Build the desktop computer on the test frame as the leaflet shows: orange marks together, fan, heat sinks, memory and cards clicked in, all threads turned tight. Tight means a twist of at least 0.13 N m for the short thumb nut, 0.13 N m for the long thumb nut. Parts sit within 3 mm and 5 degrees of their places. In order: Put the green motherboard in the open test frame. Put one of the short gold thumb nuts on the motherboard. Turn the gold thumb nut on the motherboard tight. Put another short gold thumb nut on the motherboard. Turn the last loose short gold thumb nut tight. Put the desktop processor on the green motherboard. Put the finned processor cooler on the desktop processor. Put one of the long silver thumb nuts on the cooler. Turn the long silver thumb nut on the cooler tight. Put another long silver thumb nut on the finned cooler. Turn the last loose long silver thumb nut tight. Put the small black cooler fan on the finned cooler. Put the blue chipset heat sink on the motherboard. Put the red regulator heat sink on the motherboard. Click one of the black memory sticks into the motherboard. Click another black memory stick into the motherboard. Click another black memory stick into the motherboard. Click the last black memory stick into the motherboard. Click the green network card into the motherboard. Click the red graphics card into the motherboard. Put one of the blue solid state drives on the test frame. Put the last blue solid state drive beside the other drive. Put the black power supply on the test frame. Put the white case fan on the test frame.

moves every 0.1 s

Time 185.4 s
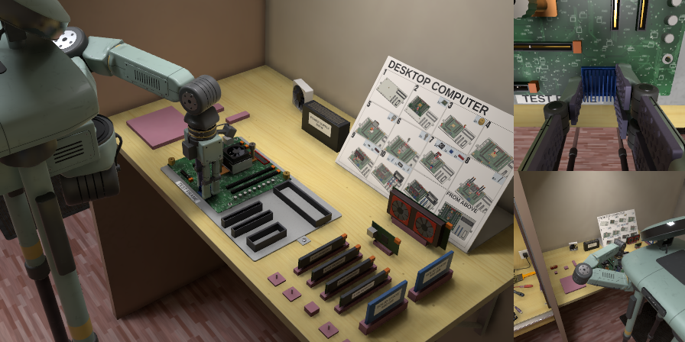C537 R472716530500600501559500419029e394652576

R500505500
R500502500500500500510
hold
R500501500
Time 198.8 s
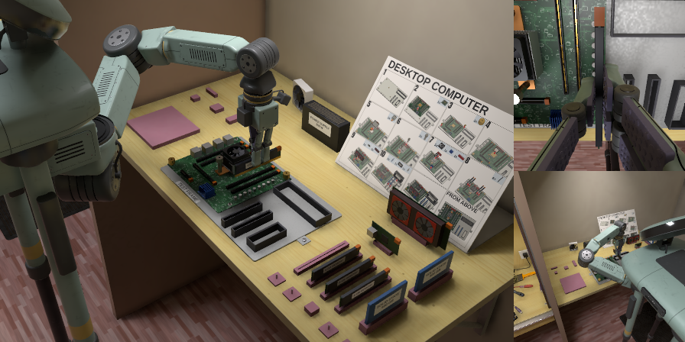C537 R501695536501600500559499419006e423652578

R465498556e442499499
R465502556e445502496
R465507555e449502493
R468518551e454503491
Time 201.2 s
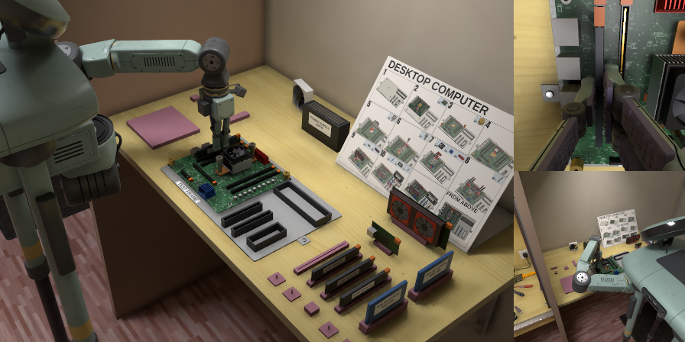C537 R478713573500600501559501419006e388662576

hold
R500515501
R500517501
R500519500
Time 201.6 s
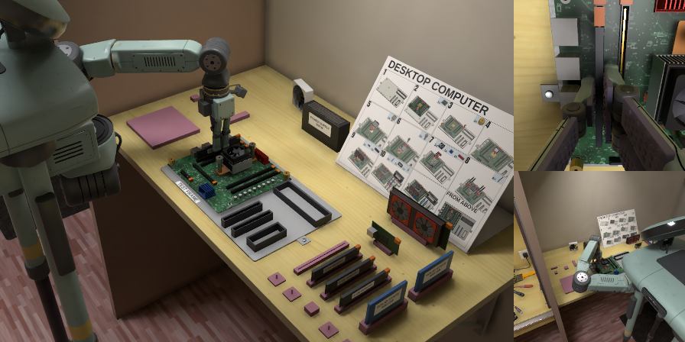C537 R478714573500600501559501419006e388662576

R500520500
hold
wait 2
R500516501
R500511501
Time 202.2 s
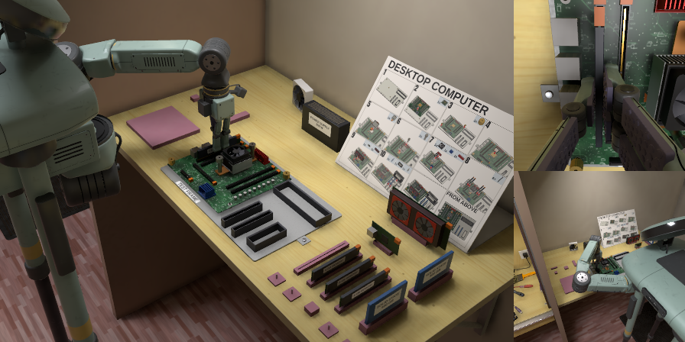C537 R478714573500600501559501419006e388662576

R501507501
R501502501500500500510
R500502501500500500505
R500501500
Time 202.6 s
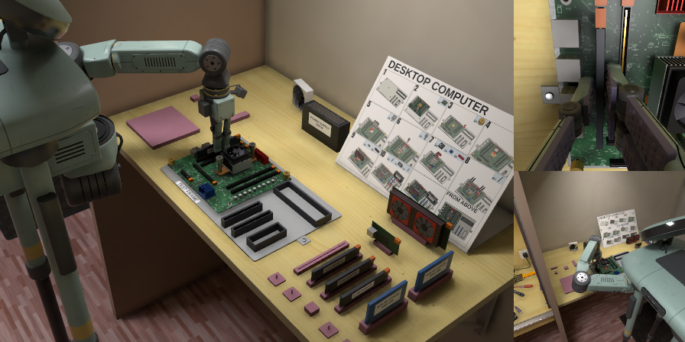C537 R478714573500600501559501419011e388662576

hold
R500498500
R501490500
R502479498
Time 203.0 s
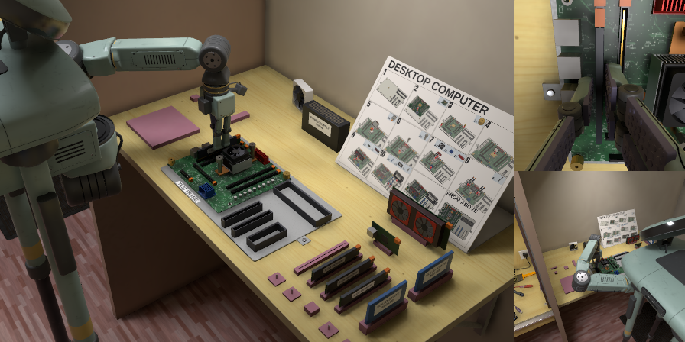C537 R478711573500600501559501419011e388661576

R508469487
R516465475500500500509
R525473461
R532483451
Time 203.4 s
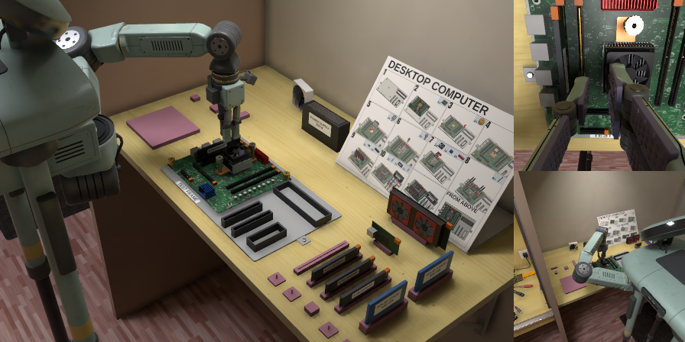C537 R486698560500600501559501419020e396652576

R535492446
R534498446499500500500
R534501446
R535503446e558500499
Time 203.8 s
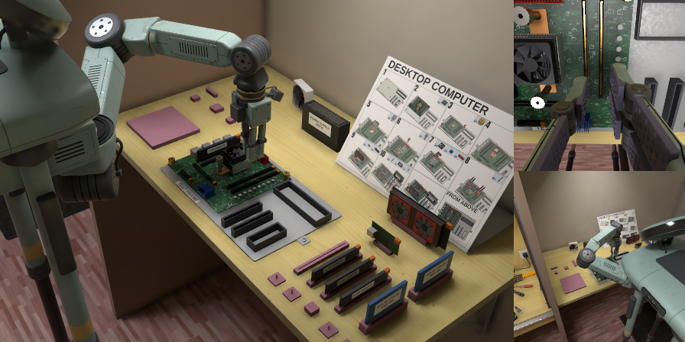C537 R500697537500600501559501419020e417644576

R535504445e562509498
R535504444e562504491
R534503446e560501485
R535502446e562508482
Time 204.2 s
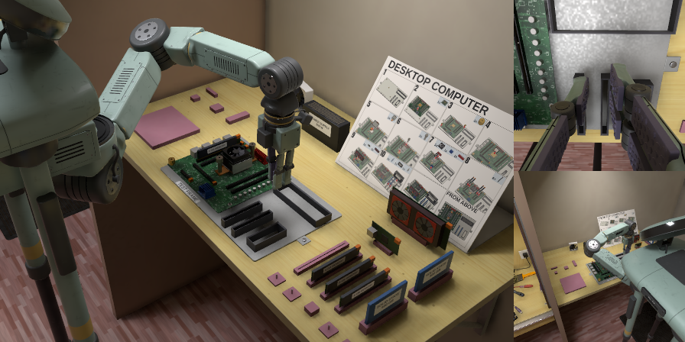C537 R515698513499600501559501419020e444645572

R536504445e561507476
R535504445
R535503446
R535503447499501499500
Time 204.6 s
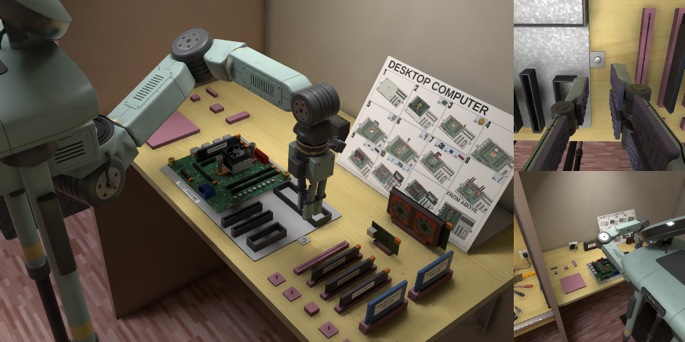C537 R530700489499600501558501419020e469646558

R534506448
R532511450
R523517465
R514521480
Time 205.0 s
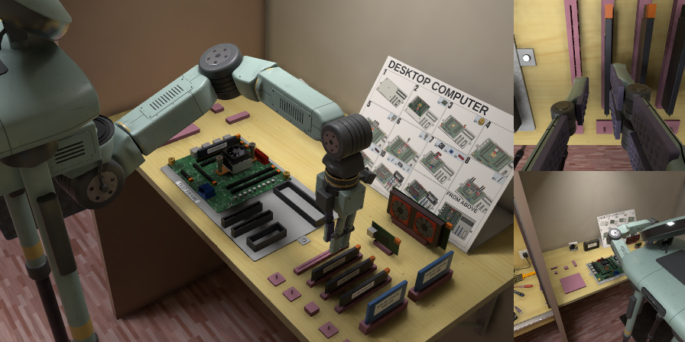C537 R541705471499600501558501419020e485647542

R506515494
hold
hold
hold
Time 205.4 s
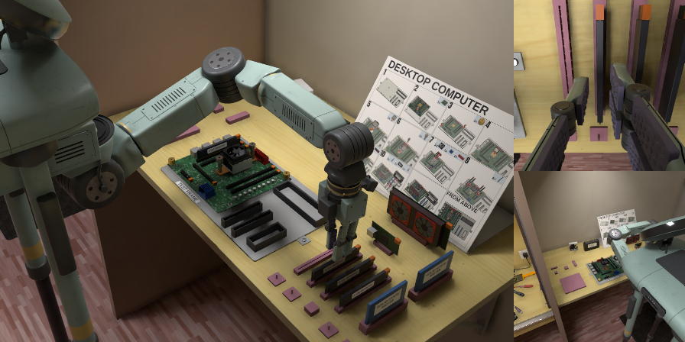C537 R542708470500600500558500419020e486649541

R501510501
R502518501500499500500
R502521501
R501518500500500500480
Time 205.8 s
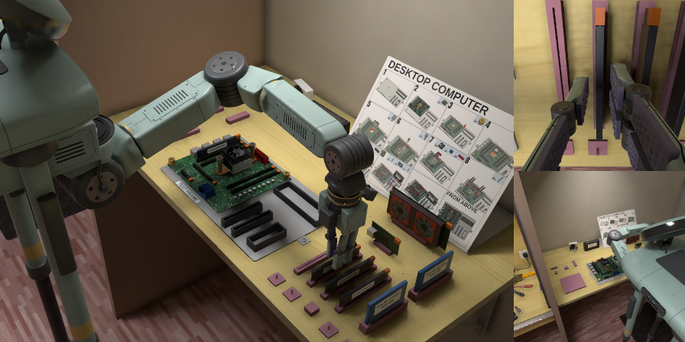C537 R543715470500600500559500419020e487651541

R500510500
R500504500
R500501500
hold
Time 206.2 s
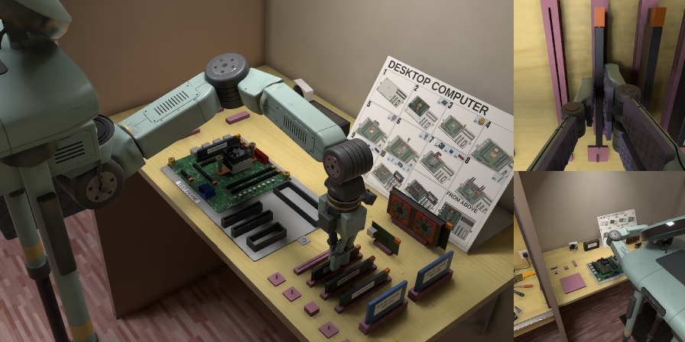C537 R543716470500600500558500419007e488653541

hold
hold
hold
R498489504e497499504
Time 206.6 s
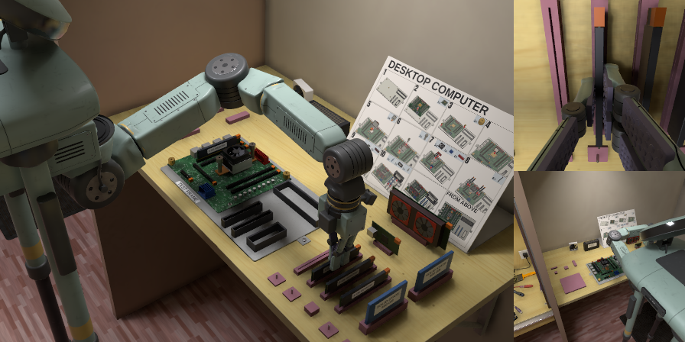C537 R543716470500600500558500419006e488653541

R494478510
R483476527
R473480541
R468486551
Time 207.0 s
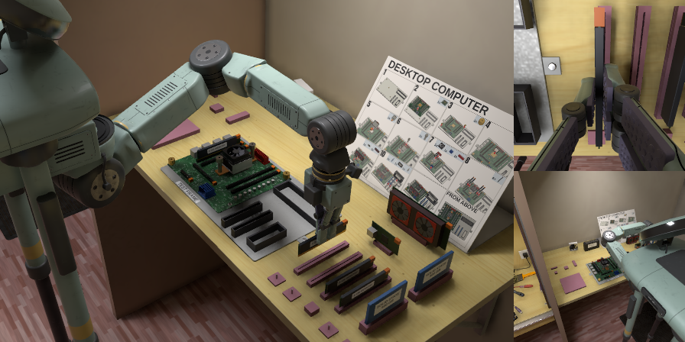C537 R535707483501600500558499419006e479649550

R466489554
R466491553
R466492553
R466492553e447506530
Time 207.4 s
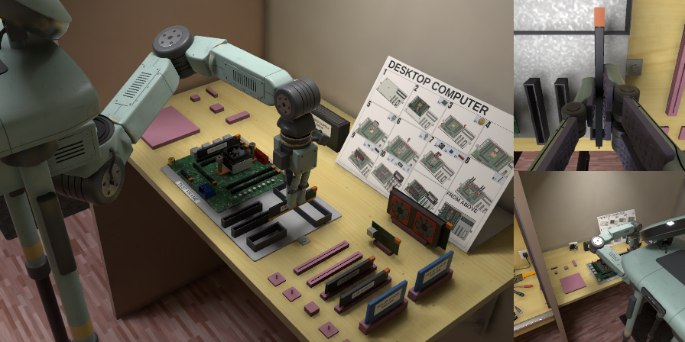C537 R520703506501600500558499419006e457648567

R466492553e447509526
R465491555
R466491553
R466492552
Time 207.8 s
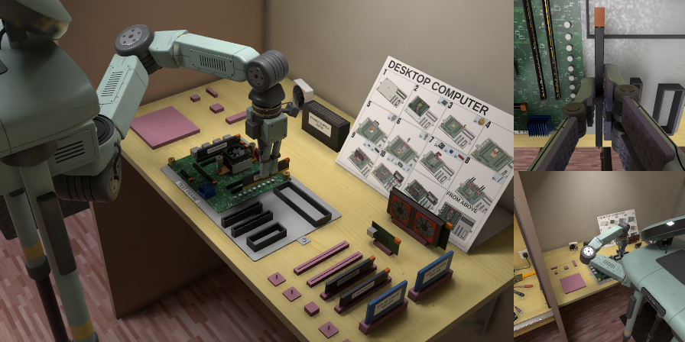C537 R508700526501600500558499419006e433651577

R466492554
R466492554
R466493554e446497497
R466496553e448497494
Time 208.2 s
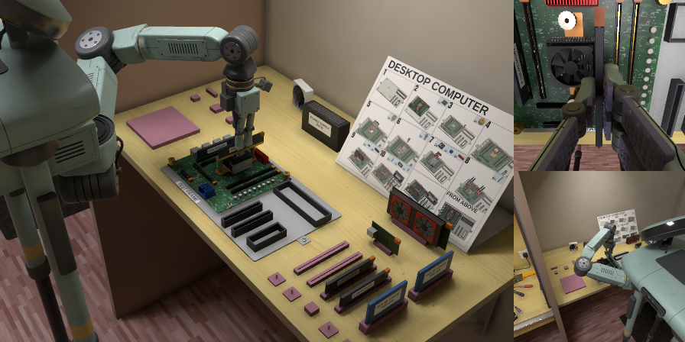C537 R491696552500600500558500419006e409653579

R467502551
R474515542
R481527530e473503494
R491532515e483499495
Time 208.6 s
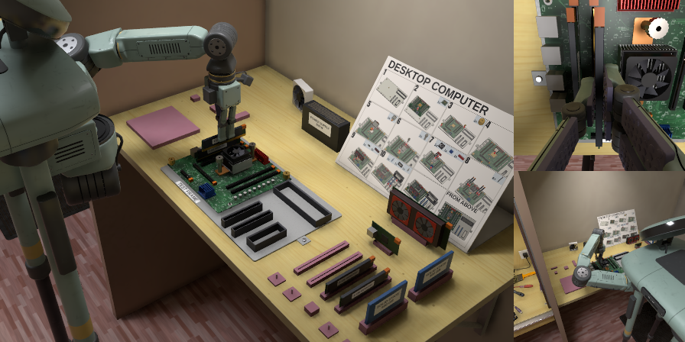C537 R481704568500600500558500419006e393656577

R497530505e493505499
R500519500
R500507500
hold
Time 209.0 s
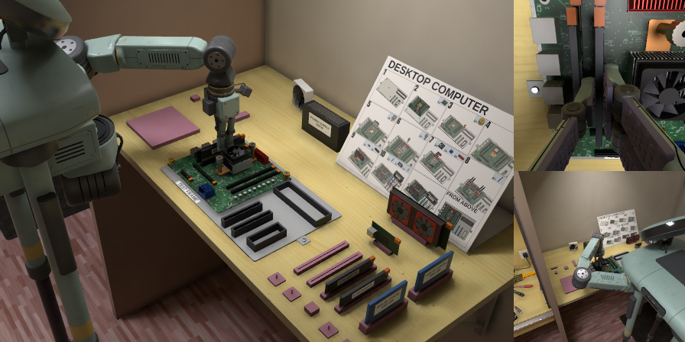C537 R481711569500600500558500419006e391658576

hold
R501502500
R501504499
R500504499
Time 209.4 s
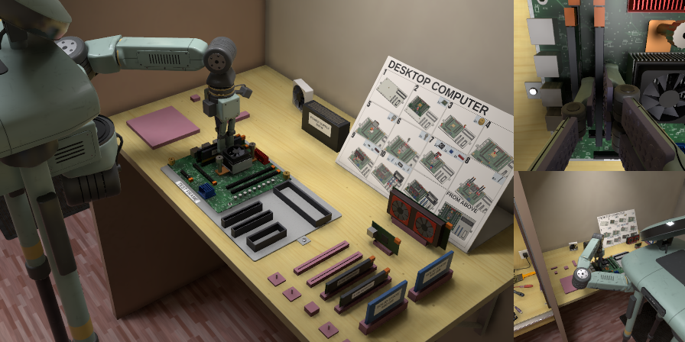C537 R481712569500600500558500419006e391658577

R500504500
R500504501
R500504500
R500504500
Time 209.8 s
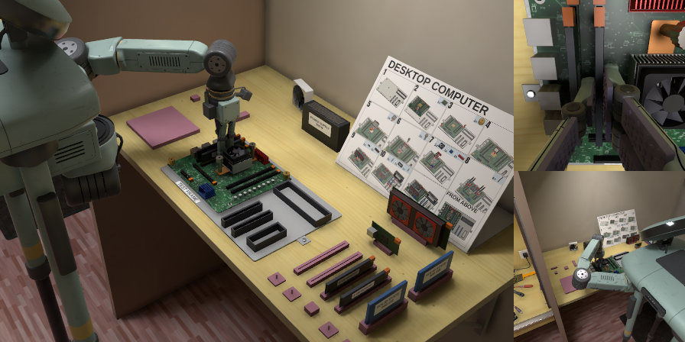C537 R481713569500600500558500419006e391659577

R500505500
R500507500
R500510500
R500512500500500500500
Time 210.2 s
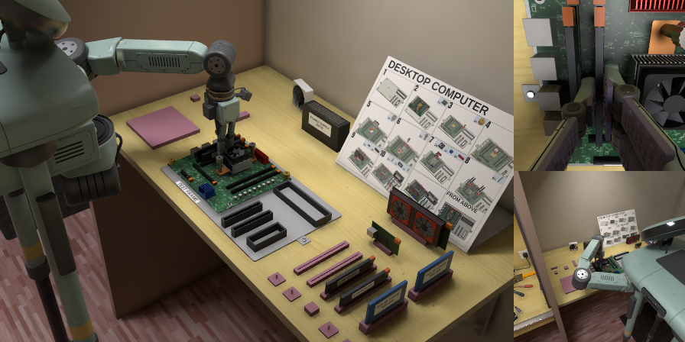C537 R481714569500600500558500419006e391659577

R500513500
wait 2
R500511500
R500508500
R500505500
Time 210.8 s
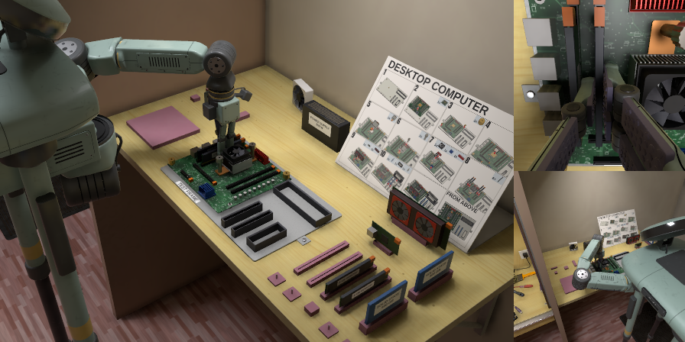C537 R481714569500600500558500419006e391659577

R500502500500500500510
R500501500500500500505
hold
hold
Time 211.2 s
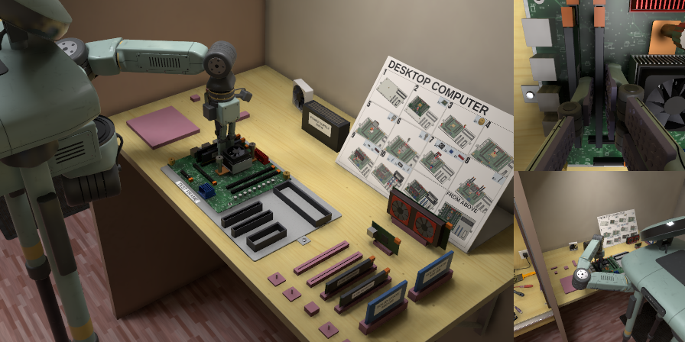C537 R481714569500600500558500419011e391659577

R500498500
R500489500
R502478498500500500509
R509467487
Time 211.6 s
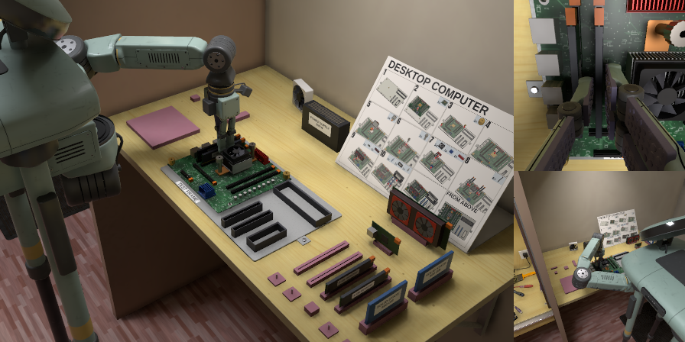C537 R481709568500600500558500419011e391657576

R518464473
R526471459
R532482450
R535492445
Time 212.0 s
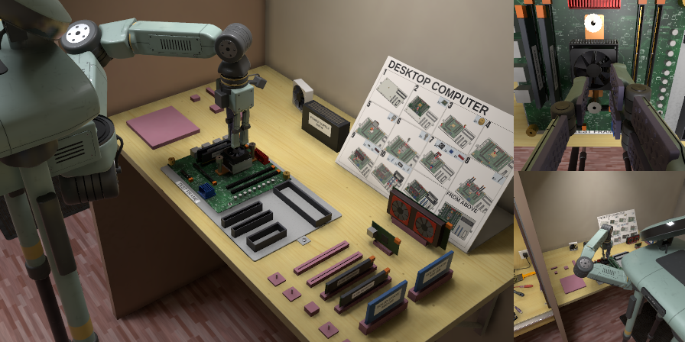C537 R489697555500600501558500419020e405647576

R536497443e557495502
R536501443e563505501
R537503443e562501495
R536504445e560499489
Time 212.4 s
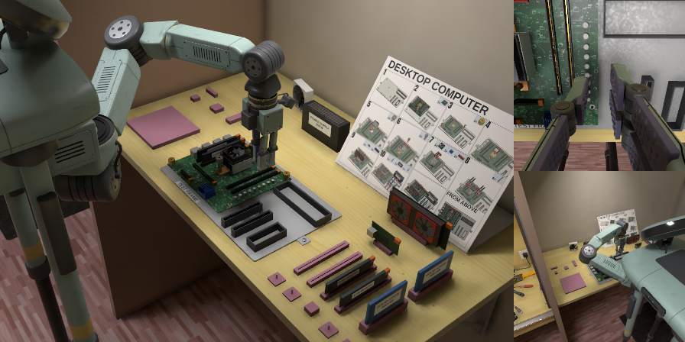C537 R505696530500600501558501419020e431645575

R536504445e563507486
R536505445e562506480
R537505443
R537504443
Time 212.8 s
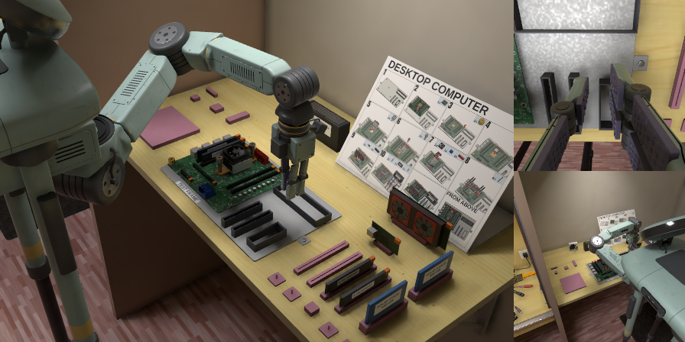C537 R522698503499600501558501419020e458645565

R536503444499500499500e555507465
R536504445e554516463
R536506445e549512458
R536508445e543506453
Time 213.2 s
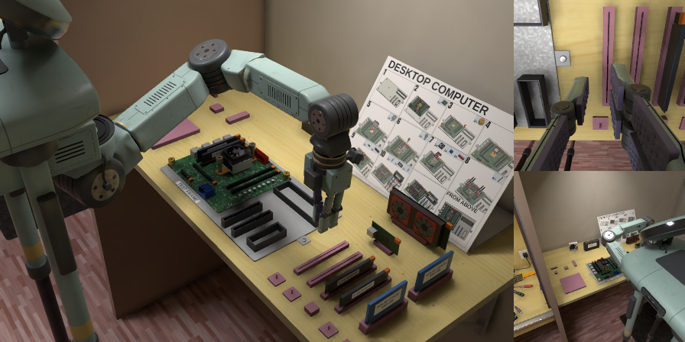C537 R536699481499600500558501419020e481649548

R534510449e536506454
R525517464
R515522480
R506516493
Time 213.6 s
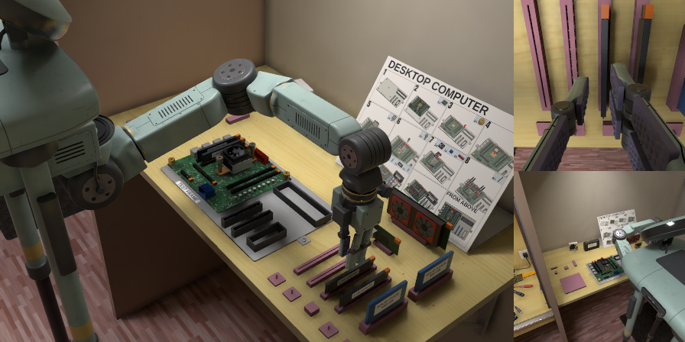C537 R548706461499600500558501419020e493652532

hold
hold
hold
R502509501
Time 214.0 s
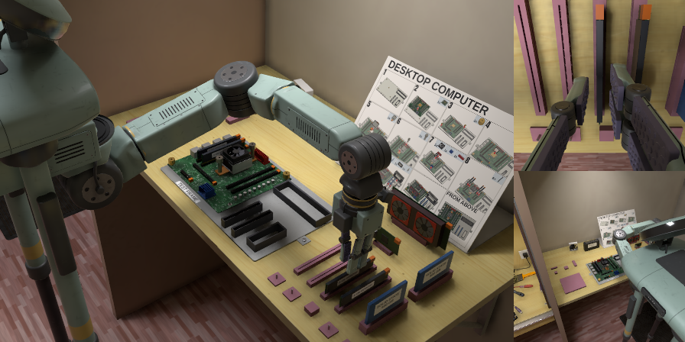C537 R548708461500600500558500419020e493653533

R503518501
R502520501
R500517501500500500480
R500511501
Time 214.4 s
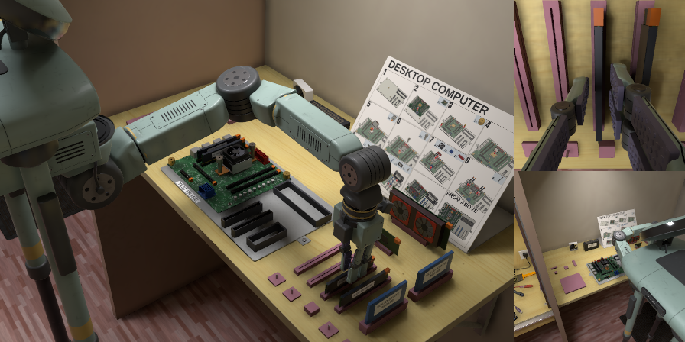C537 R549715462500600500558500419019e494656533

hold
R500501500
hold
hold
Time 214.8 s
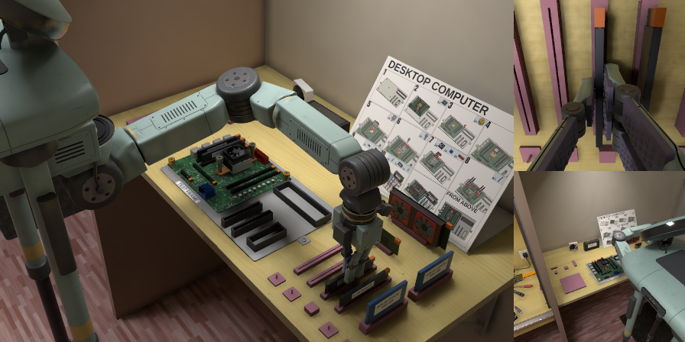C537 R549717462500600500558500419006e494657533

hold
hold
hold
R498489504
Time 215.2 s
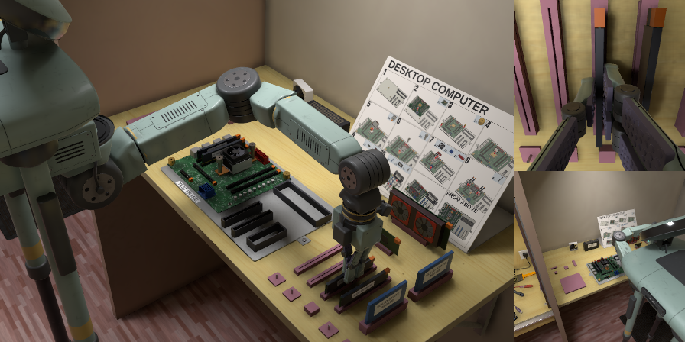C537 R549717462500600500558500419006e494657533

R494479510
R483478527
R474484541
R469490550
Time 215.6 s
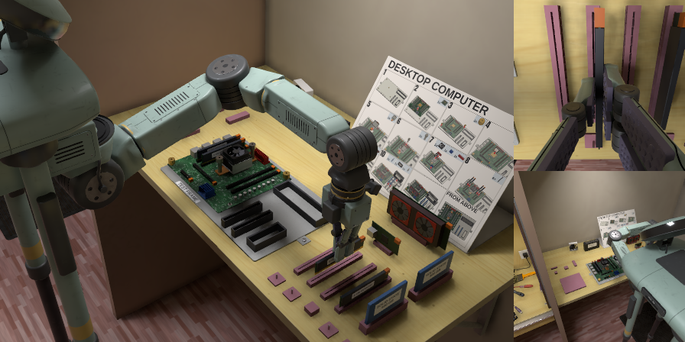C537 R543709472501600500558499419006e486652543

R467494553e461501545
R467497553e458504543
R467497554
R466497554
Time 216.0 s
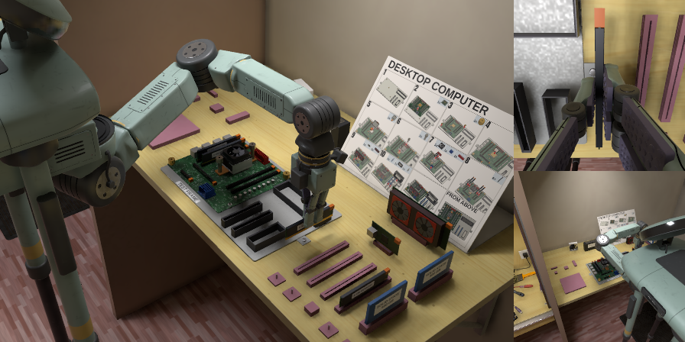C537 R529707495501600500558499419006e468652562

R466497553
R466497554
R467497554
R466497554
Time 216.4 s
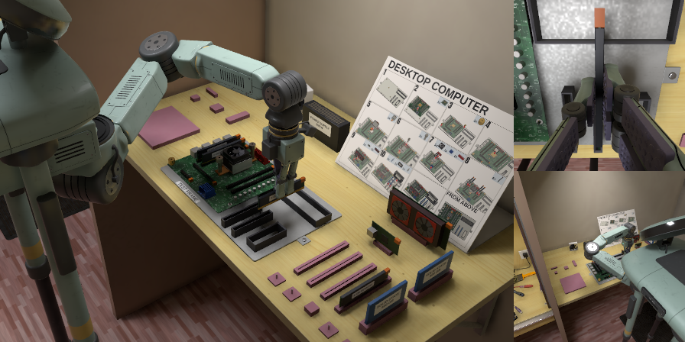C537 R516705515501600500558499419006e444654575

R467497553e444512517
R468500552
R470505549
R479513533
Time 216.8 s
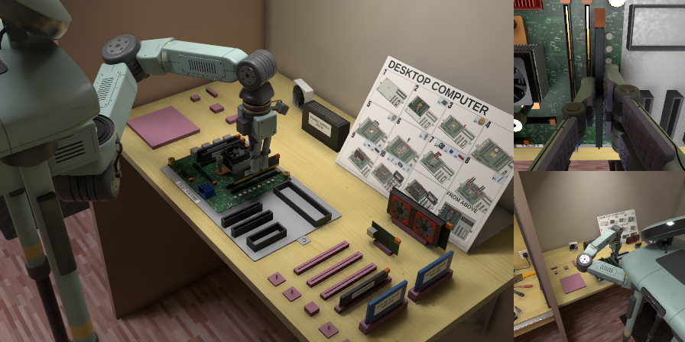C537 R501706540501600499558499419006e421660581

R489518519
R496513507
hold
R500500500
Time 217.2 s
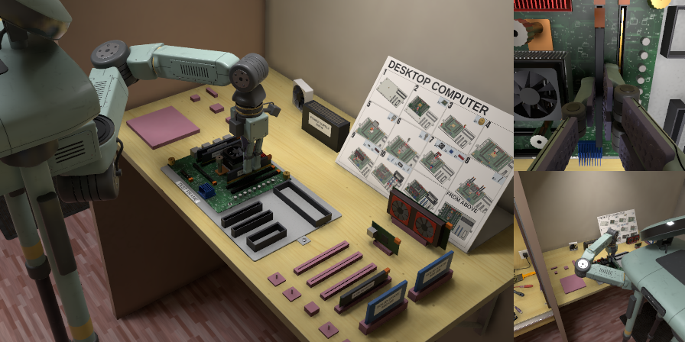C537 R498711545500600500558500419006e416663581

hold
hold
hold
R500502500
R501504500499500499500
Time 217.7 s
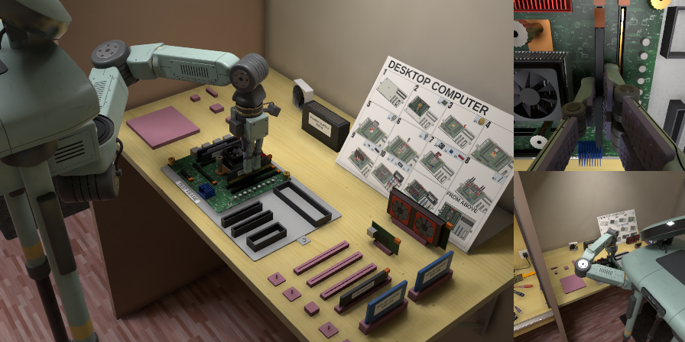C537 R498711545500600500558500419006e416663581

R501505500
R500504500
R500504500
R500504500
